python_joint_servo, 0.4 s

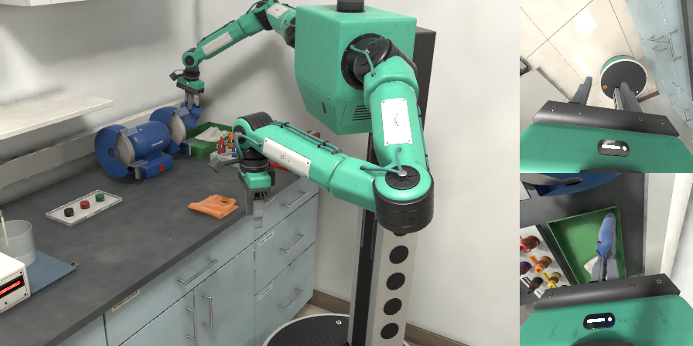R joints 29 95 -65 68 105 -50 -68, 360 -858 184, 10 -13 -99, 64 -75 16, 4. L joints 40 63 -55 135 68 -96 63, 387 276 244, 0 0 -100, -1 -100 0, 54. Torso joints 799. Base. Camera 685 1357 832, -25 -88 -39, -96 27 1
right.servo_j([0.508, 1.655, -1.135, 1.193, 1.834, -0.873, -1.195])
right.gripper.move(0.004)
left.servo_j([0.704, 1.105, -0.954, 2.352, 1.193, -1.680, 1.103])
left.gripper.move(0.054)
torso.move(0.799)
base.move(0.000, 0.000, 0.000)

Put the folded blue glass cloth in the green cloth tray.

right.servo_j([0.503, 1.599, -1.136, 1.118, 1.837, -0.854, -1.230])
right.gripper.move(0.000)
